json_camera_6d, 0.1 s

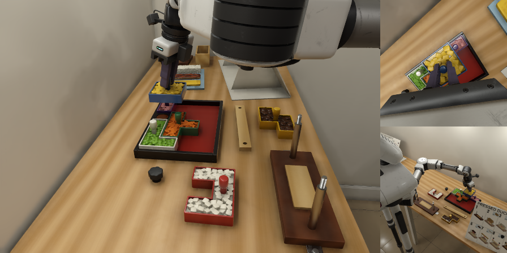R -60 -120 754, -19 76 62, 52 -45 72, 17. Base. Camera 407, -4 -86 -51
{"arm": {"position": [-0.060, -0.120, 0.754], "rotation": [-0.833, -0.459, 0.311, 0.520, -0.453, 0.725], "gripper": 0.017}, "base": [0.000, 0.000, 0.000]}

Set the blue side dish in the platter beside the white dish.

{"arm": {"position": [-0.029, -0.092, 0.704], "rotation": [-0.834, -0.454, 0.314, 0.520, -0.454, 0.724], "gripper": 0.000}, "base": [0.000, 0.000, 0.000]}
